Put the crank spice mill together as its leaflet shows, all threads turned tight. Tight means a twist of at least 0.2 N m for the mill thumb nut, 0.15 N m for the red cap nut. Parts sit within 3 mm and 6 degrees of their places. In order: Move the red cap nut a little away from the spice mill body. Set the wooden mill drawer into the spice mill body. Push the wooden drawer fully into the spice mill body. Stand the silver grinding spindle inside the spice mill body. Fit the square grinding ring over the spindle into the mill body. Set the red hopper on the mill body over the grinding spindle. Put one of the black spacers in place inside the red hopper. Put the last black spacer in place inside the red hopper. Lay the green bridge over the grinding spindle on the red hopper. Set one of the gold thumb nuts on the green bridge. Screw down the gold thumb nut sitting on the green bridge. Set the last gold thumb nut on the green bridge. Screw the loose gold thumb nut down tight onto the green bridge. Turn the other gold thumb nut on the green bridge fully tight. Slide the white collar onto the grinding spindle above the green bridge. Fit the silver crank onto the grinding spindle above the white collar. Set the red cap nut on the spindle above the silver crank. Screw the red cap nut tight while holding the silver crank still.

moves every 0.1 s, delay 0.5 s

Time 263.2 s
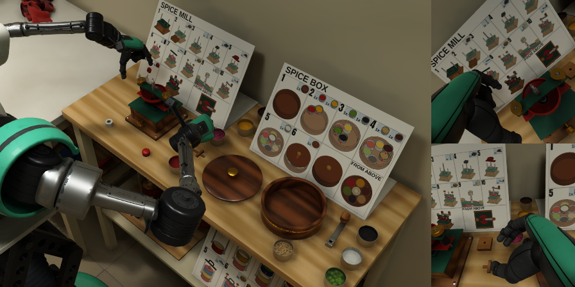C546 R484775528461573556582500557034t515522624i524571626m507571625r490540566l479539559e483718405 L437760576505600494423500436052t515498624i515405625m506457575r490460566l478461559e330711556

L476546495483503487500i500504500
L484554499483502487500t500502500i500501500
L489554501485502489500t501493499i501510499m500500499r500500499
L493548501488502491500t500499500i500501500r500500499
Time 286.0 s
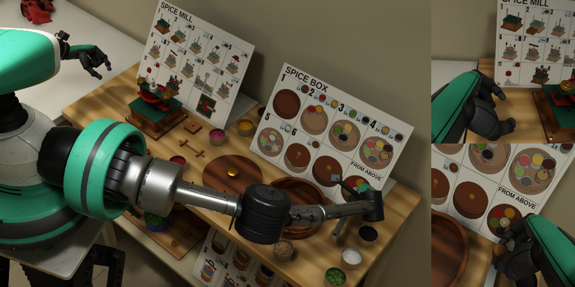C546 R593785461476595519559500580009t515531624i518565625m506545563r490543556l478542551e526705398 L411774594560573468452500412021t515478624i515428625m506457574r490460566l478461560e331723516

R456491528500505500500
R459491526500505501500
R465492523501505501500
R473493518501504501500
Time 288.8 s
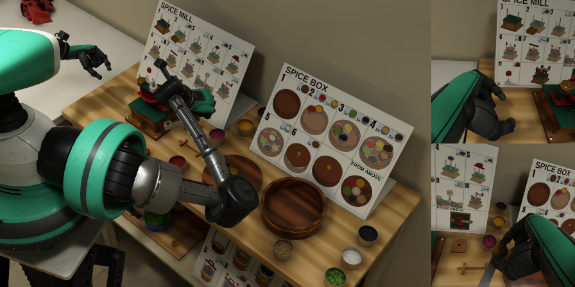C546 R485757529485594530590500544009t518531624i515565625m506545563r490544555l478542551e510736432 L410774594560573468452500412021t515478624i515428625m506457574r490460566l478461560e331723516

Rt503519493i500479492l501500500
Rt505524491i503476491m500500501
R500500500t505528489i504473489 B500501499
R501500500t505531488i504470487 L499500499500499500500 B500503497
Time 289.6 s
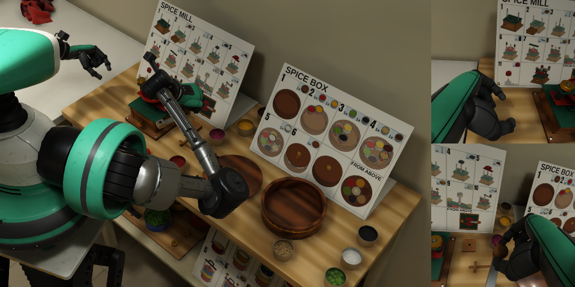C546 R482757531485594530590500543010t514530624i517564625m506545563r490544555l478542550e508737436 L410774594560573468452500412021t515478624i515428625m506457574r490460566l478461560e331723516

R502499502500498500500 L498499496500498500500 B500510490
R502499502500498500500 L497500497500498500500 B500511489
R502500502500498500500 L497500496500498500500 B500512488
R502500503500497500500 L496500496500497500500 B500512487
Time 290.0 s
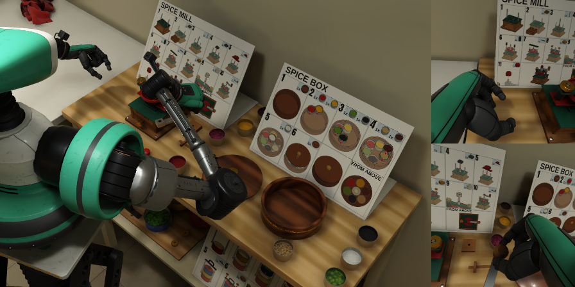C546 R482757531486594530591500542010t515530624i515564625m506545563r490544555l478542550e506737435 L410774594560573468452500412021t515478624i515428625m506457574r490460566l478461560e330723517

R503499503500497500500 L496499496500497500500 B500514485
R504499503500497500500 L497499495500497500500 B500515484
R504499503500497500500 L496499495500497500500 B500516484
R503500504500497500500 L495500495500497499500 B500516484
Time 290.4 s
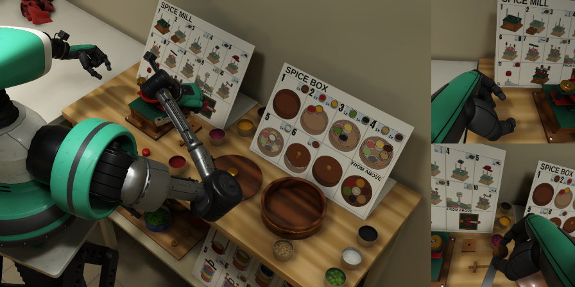C546 R481757531486594530591500542010t516530624i515564625m506545563r490544555l478542550e502737433 L410774594559574468452500412021t515478624i515428625m506457574r490460566l478461560e324723520

R503499504500497500500 L495500495500497499500 B500517483
R503499504500496500500 L496500495500496500500 B500517482
R504499504500496500500 L496499494500496500500 B500518481
R504500504500496500500 L496499494500496500500 B500518481
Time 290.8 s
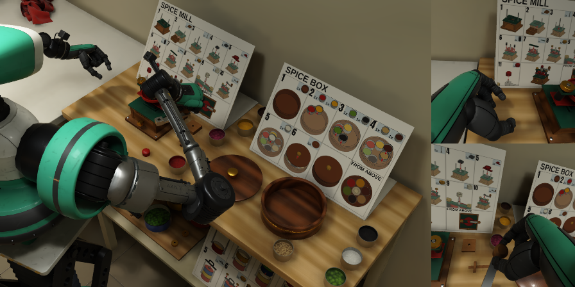C546 R482757531486594530591500542010t516530624i515564625m506545563r490544555l478542550e498736430 L411774594559574468453500412021t515478624i515428625m506457574r490460566l478461560e318722524

R504500504501497500500 L495499494500497500500 B500519481
R503499504501496500500 L495500494500497500500 B500519481
R503500504500496500500t503530487 L495500494500497500500 B500519481
R503499504500496500500 L495500494500496500500 B500518481
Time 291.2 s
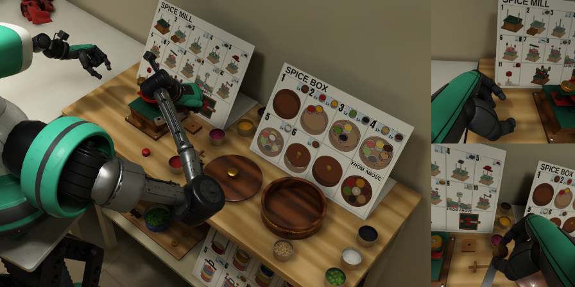C546 R482757531486594530591500543010t516530624i515564625m506545563r490544555l478542550e494735429 L410774594560574468453500412021t515478624i515428625m506457574r490460566l478461560e314721528

R504500503500497500500 L496499495500496500500 B500518482
R505499503500497500500 L497499494500496500500 B500518482
R504499504500496500500 L496499494500497500500 B500517482
R503499504500496500500 L496500494500497500500 B500517482
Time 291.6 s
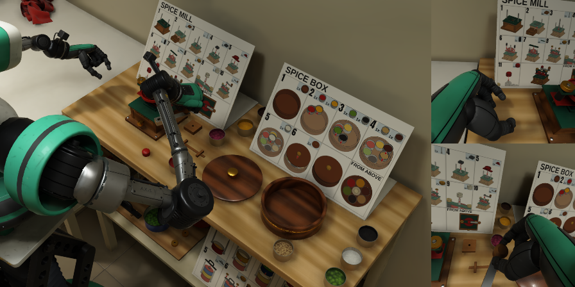C546 R481757531486594530591500542009t516530624i515564625m506545563r490544555l478542550e485735426 L410774594560574468452500412021t515478624i515428625m506457574r490460566l478461560e307719536

R504500503500497500500 L496499495500497500500 B500516483
R503500503500497500500 L497499495500497499500 B500516484
R503499503500497500500 L496499496500497499500 B500514485
R503499502500497500500 L497500495500497500500 B500514486
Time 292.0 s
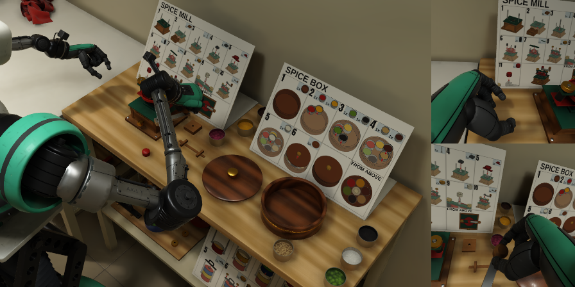C546 R481757531486594530591500542009t516530624i515564625m506545563r490544555l478542550e480734425 L410774594560574468453500412021t515478624i515428625m506457574r490460566l478461560e303718541

R503499502501498500500 L497500495 B500513487
R503500502500498501500 L498500495499498500500 B500512488
R502500502500498501500 L497500497500498500500 B500511489
R502499502500498500500 L498499497500498500500 B500509490
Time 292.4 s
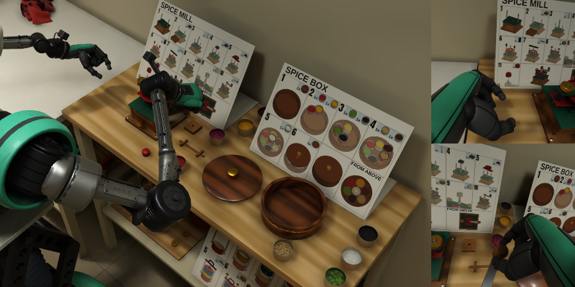C546 R481757531486594530591500542009t516530624i515564625m506545563r490544555l478542550e475734424 L410774594560573468453500412021t515478624i515428625m506457574r490460566l478461560e299716547

R502500501 L498499497 B500508492
R502500501500499500500 L499500497500499500500 B500507493
R502500501500499500500 L500500497500499500500 B499506494
R501499501500499500500 L499499499 B499504495
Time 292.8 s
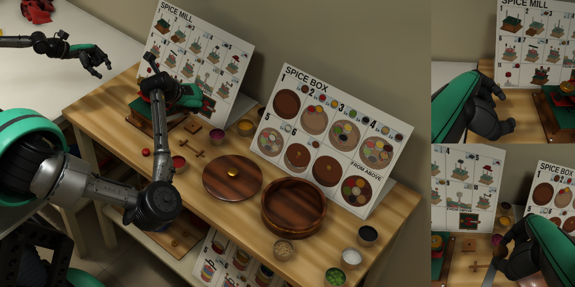C546 R481757531485594530591501542009t516530624i515564625m506545563r490544555l478542550e469733423 L410774594560573468452500412021t515478624i515428625m506457574r490460566l478461560e296715554

L499499499500499500500 B500503497
hold
hold
hold
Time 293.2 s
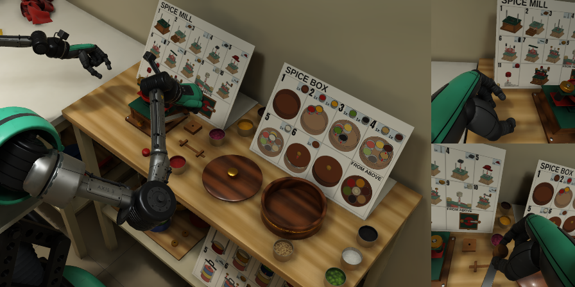C546 R481757531486594530591501542009t516530624i515564625m506545563r490544555l478542550e466733423 L410774594560573467452500412021t515478624i515428625m506457574r490460566l478461560e295715556

hold
hold
hold
Rt502530487 L499500500
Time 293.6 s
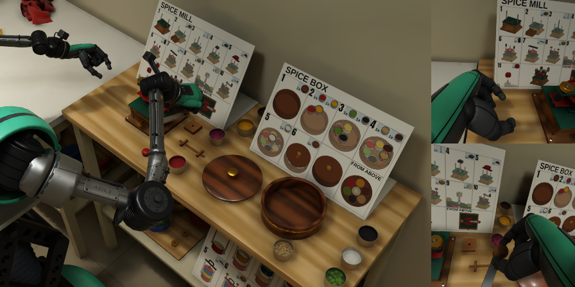C546 R481757531486594530591500542009t516530624i515564625m506545563r490544555l478542550e465733423 L410774594560573468452500412021t515478624i515428625m506457574r490460566l478461560e295715557

hold
hold
hold
R498497503500505500500
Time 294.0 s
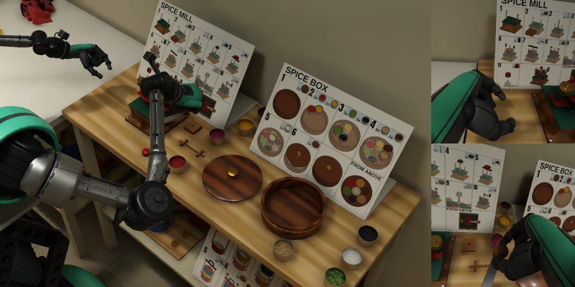C546 R481757531486594530591501542009t516530624i515564625m506545563r490544555l478542550e465733423 L410774594560573468452500412021t515478624i515428625m506457574r490460566l478461560e295715557

R495495508500510500500
R493494513500515500500
R492493515500518500500
R491492516499519500500
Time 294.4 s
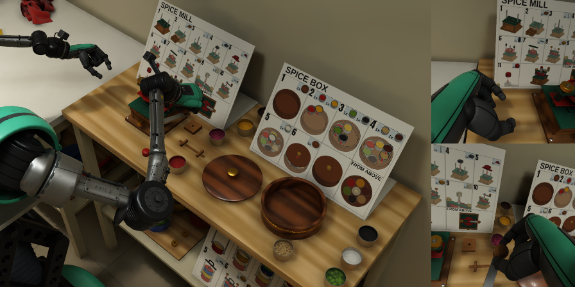C546 R481757531486594530591501542009t515530624i515564625m506545563r490544555l478542550e465733423 L410774594560573468452500412021t515478624i515428625m506457574r490460566l478461560e295715557

R490491516499520500500t503527489i505473489
R490492516500520500500t503525490i505475490
R490493516500520500500t503527489i505473489
R491493516500520500500t503525490i502475489
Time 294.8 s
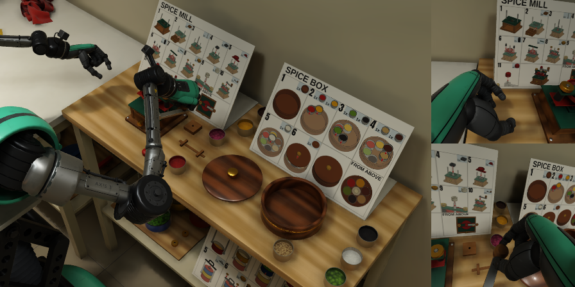C546 R480755534490594532596501528009t515530624i515564625m506545563r490544555l478542550e464734428 L410774594560573468452500412021t515478624i515428625m506457574r490460566l478461560e295715557

R491493516499520500500t505517495i498482494m500500499
R491494516499520500500t506512497i501487496
R491494516500520500500
R492495515500520499500t503514496
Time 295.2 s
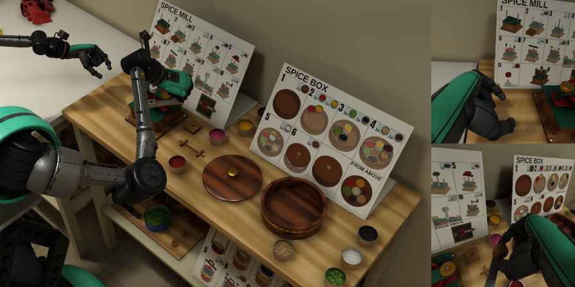C546 R476752542500594533600501497009t513531623i521564625m506546563r490544555l478542550e458734446 L410774594560573468452500412021t515478624i515428625m506457574r490460566l478461560e295715557

R492497514500519499500t501514496i502488496e482485531
R491499514500519500500e485480529
R492501513500519500500e497465525
R495504508500517500500t501516495i502486496m500500501e501466520
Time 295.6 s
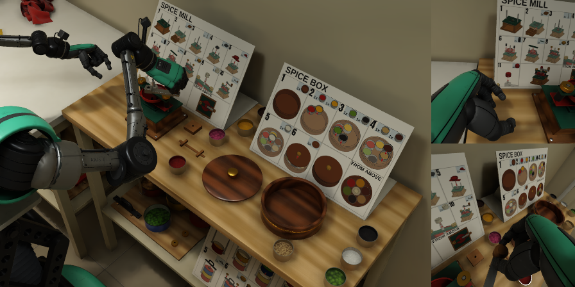C546 R473750547508594532596501473011t515529624i515564625m506545562r490544555l478542550e453732457 L410774594560573468452500412021t515478624i515428625m506457574r490460566l478461560e295715557

R500504504500514500500t502519494i503483494e498476514
R499504501500507501500t502522493i503479493e496491509
Rt503525491i504476491
R500500499500500500500t502517495i502483495m500500499
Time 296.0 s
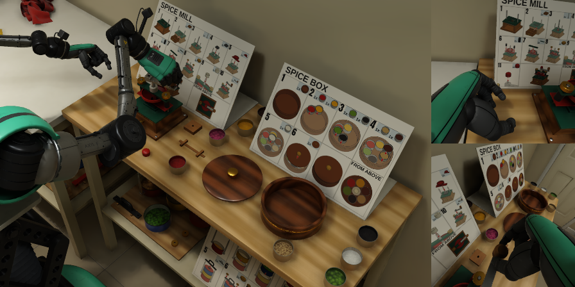C546 R470749554517594528584501446011t516529624i516565625m506545562r490544555l478542550e446723472 L410774594560573468452500412021t515478624i515428625m506457574r490460566l478461560e295715557

Rt501513496i501487496
R500500500
R500502502499500501500i501487496
R501505504499501502500m500500501
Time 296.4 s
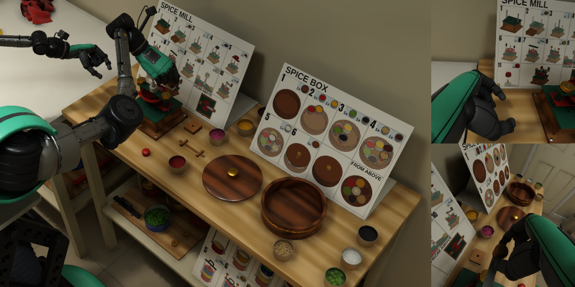C546 R470751555521594526576501435010t516530624i516564625m506545563r490544555l478542550e445717476 L410774594560573468452500412021t515478624i515428625m506457574r490460566l478461560e295715557

R501505504499502502500e496493506
R501503501e500494503
R500501500t502515496i502486496e502495501
Rt502514496i502487496
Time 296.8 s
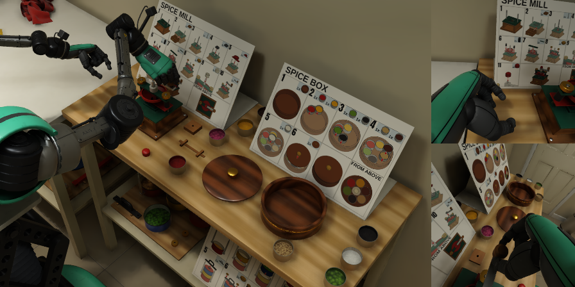C546 R470751555520595525576501435011t515529624i516565625m506545562r490544555l478542550e445717476 L410774594560573468452500412021t515478624i515428625m506457574r490460566l478461560e295715557

hold
hold
hold
R501499501500497499500
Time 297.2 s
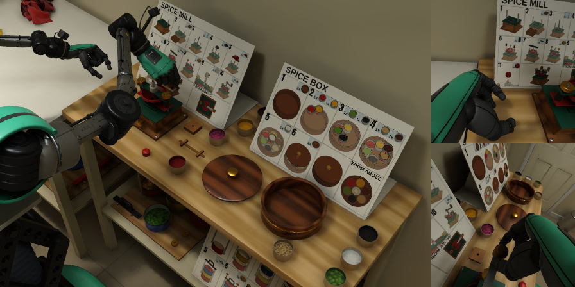C546 R470753556519595524575501434010t515529624i515565625m506545563r490544555l478542550e444715477 L410774594560573468452500412021t515478624i515428625m506457574r490460566l478461560e295715557

R502499502500495499500
R502502501
R501505500500498500500
R500508500
R500507500
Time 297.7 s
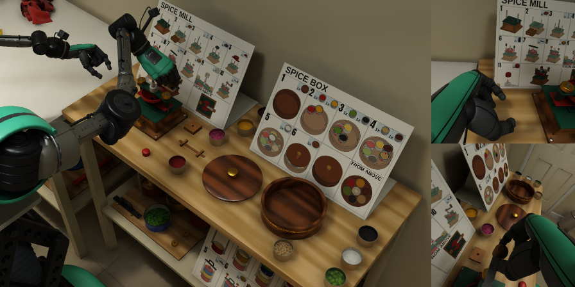C546 R470753556519595524576501435011t516529624i516565625m506545563r490544555l478542550e444714477 L410774594560573468452500412021t515478624i515428625m506457574r490460566l478461560e295715557

R500505500
hold
hold
hold
